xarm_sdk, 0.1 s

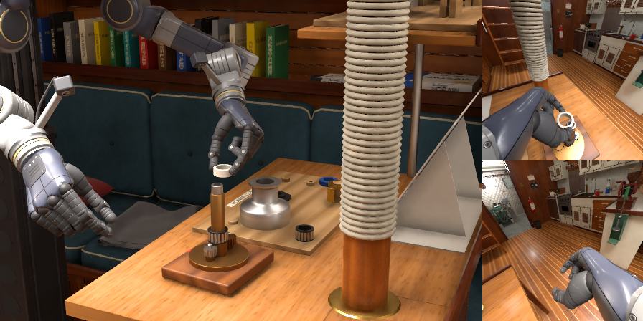R 519 -469 1083, 61 36 -71, 50 -87 -1, 20, tips 15 23 124, 15 71 125, 6 43 74, -10 41 66, -21 39 59. L 522 -119 1067, -12 -59 -80, -98 20 0, 18, tips 15 -23 124, 15 -68 125, 7 -45 63, -10 -42 56, -22 -42 51. Base. Camera 1082 -1165 1440, -43 85 -29, 89 45 -1
right.set_servo_cartesian([518.9, -468.6, 1083.3, -179.4, -45.0, 29.3])
right.set_gripper_position(175)
right.move_thumb(15.2, 22.6, 123.8)
right.move_index(15.3, 71.4, 125.1)
right.move_middle(6.2, 43.4, 73.9)
right.move_ring(-9.6, 40.5, 65.8)
right.move_little(-21.3, 38.6, 59.5)
left.set_servo_cartesian([522.4, -118.6, 1067.1, 179.9, -36.8, -101.3])
left.set_gripper_position(162)
left.move_thumb(15.0, -23.2, 124.2)
left.move_index(14.9, -68.4, 125.1)
left.move_middle(6.6, -44.7, 62.6)
left.move_ring(-10.0, -42.0, 56.0)
left.move_little(-22.0, -42.0, 50.6)
base.move(0.0, 0.0, 0.0)

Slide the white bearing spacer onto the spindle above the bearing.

right.set_servo_cartesian([518.8, -468.1, 1083.5, -179.4, -45.0, 29.4])
right.set_gripper_position(172)
right.move_thumb(15.3, 22.6, 123.9)
right.move_index(15.2, 71.1, 125.0)
right.move_middle(6.1, 43.5, 74.7)
right.move_ring(-9.7, 40.1, 65.3)
right.move_little(-21.1, 38.6, 59.6)
left.set_servo_cartesian([518.4, -131.6, 1061.5, 180.2, -37.2, -104.0])
left.set_gripper_position(29)
left.move_thumb(16.2, -39.7, 119.9)
left.move_index(17.1, -52.5, 120.6)
left.move_middle(6.6, -44.8, 62.5)
left.move_ring(-10.5, -41.5, 56.7)
left.move_little(-21.6, -42.0, 50.5)
base.move(0.0, -0.1, 0.0)
